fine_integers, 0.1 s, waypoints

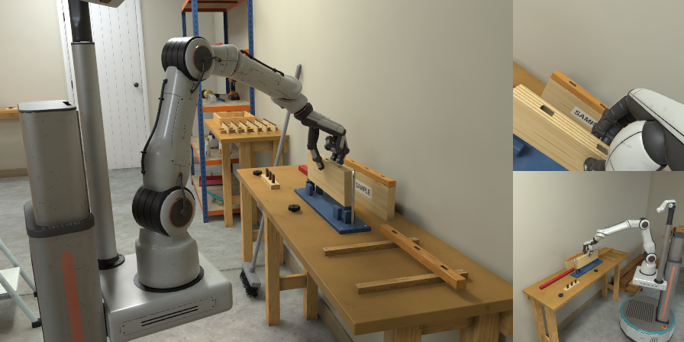R 675 176 160, 6 -2 -100, 96 -26 7, 18, tips 22 45 176, 33 84 178, 8 84 177, -15 61 79, -31 59 72. Base. Camera -217 -991 511, 46 86 -25, 88 -47 -2
67487,17604,15993,24529,18721,550,1802,2172,4477,17557,3298,8412,17761,841,8407,17668,-1464,6096,7943,-3098,5919,7233,0,0,0

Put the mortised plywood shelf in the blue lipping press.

67903,17564,15369,24732,19030,262,337,2272,7178,16657,3086,7068,17284,777,7086,17048,-1503,6151,7898,-3014,5886,7322,32,3,-1
